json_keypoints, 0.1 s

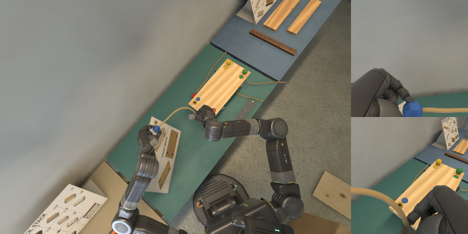R 556 -60 1224, 33 38 -86, 68 -73 -7, 0, tips 15 37 125, 16 53 126, 6 44 68, -9 40 60, -21 39 54. L 544 152 1340, 35 -60 -73, -86 -51 1, 13, tips 15 -27 124, 15 -65 125, 7 -45 62, -10 -43 56, -22 -42 51. Base. Camera 261 65 2162, 34 -2 -94, -42 -90 -13
{"right": {"points": [516.3, -106.3, 1327.3, 548.8, -52.9, 1224.4, 562.5, -67.5, 1223.0], "thumb": [14.7, 37.4, 124.7], "index": [16.4, 52.6, 125.8], "middle": [6.3, 44.0, 67.8], "ring": [-9.4, 40.1, 60.2], "little": [-21.1, 39.5, 54.5]}, "left": {"points": [502.6, 223.7, 1427.4, 529.6, 143.8, 1340.4, 558.4, 160.7, 1340.3], "thumb": [15.0, -26.7, 124.4], "index": [15.2, -65.1, 125.4], "middle": [6.8, -45.1, 62.5], "ring": [-10.3, -43.1, 56.0], "little": [-21.9, -41.7, 50.8]}, "base": [0.0, 0.0, 0.000]}

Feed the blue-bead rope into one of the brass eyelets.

{"right": {"points": [566.0, -128.7, 1345.2, 597.6, -72.1, 1243.8, 610.5, -87.2, 1241.4], "thumb": [18.4, 65.2, 112.2], "index": [22.1, 25.9, 112.4], "middle": [6.3, 44.0, 64.9], "ring": [-10.4, 41.1, 57.2], "little": [-21.1, 40.5, 52.5]}, "left": {"points": [515.1, 195.3, 1412.4, 549.4, 121.3, 1323.8, 566.7, 132.3, 1323.7], "thumb": [17.8, -52.6, 115.5], "index": [19.5, -40.0, 115.3], "middle": [6.8, -44.7, 62.7], "ring": [-10.7, -42.6, 55.8], "little": [-21.2, -40.9, 51.5]}, "base": [0.1, 0.0, 0.000]}
